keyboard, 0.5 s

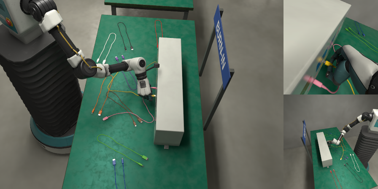R 98 1306 896, 35 94 -1, 0 -1 -100, 1, tips 18 34 106, 19 54 108, 7 46 62, -11 44 55, -23 42 50. Base. Camera 1344, 3 82 57, 100 -3 0

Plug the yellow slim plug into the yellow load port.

> w1 x1 thumb 2 11 -7 index 3 -8 -9 middle 0 -1 1 ring 1 0 2
